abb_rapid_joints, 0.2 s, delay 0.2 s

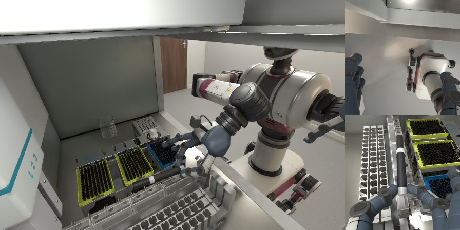R joints 122 -13 99 62 -132 -97 162, 736 119 149, 71 -17 -68, -11 -99 13, 12, tips 0 -16 144, 23 81 144, 0 14 146, -23 84 143. L joints 170 69 71 122 -53 -110 145, 415 325 199, 0 0 -100, 0 -100 0, 126, tips 0 76 145, 23 -74 147, 0 -74 147, -23 -74 147. Torso joints 99. Camera 898 372 475, -42 -77 -49, -87 49 -3
T_ROB_R: MoveAbsJ [121.5,-12.7,99.1,62.0,-131.6,-96.7,161.8], vmax, fine, tool0;
T_ROB_R: g_MoveTo 11.6;
T_ROB_R: Set_thumb [0.0,-15.7,144.4];
T_ROB_R: Set_index [23.0,80.7,144.1];
T_ROB_R: Set_middle [0.0,13.6,146.0];
T_ROB_R: Set_ring [-23.0,83.6,143.3];
T_ROB_L: MoveAbsJ [169.8,69.3,71.3,121.6,-53.2,-109.9,145.5], vmax, fine, tool0;
T_ROB_L: g_MoveTo 126.1;
T_ROB_L: Set_thumb [0.0,75.7,144.9];
T_ROB_L: Set_index [23.0,-74.0,146.6];
T_ROB_L: Set_middle [0.0,-74.0,146.6];
T_ROB_L: Set_ring [-23.0,-74.0,146.6];
Set_torso [99.2];

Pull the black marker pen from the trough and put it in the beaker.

T_ROB_R: MoveAbsJ [122.6,-11.6,99.1,63.9,-132.2,-96.3,163.2], vmax, fine, tool0;
T_ROB_R: g_MoveTo 0.1;
T_ROB_R: Set_thumb [0.0,-4.2,139.9];
T_ROB_R: Set_index [23.0,79.5,144.8];
T_ROB_R: Set_middle [0.0,-2.3,138.7];
T_ROB_R: Set_ring [-23.0,88.2,139.3];
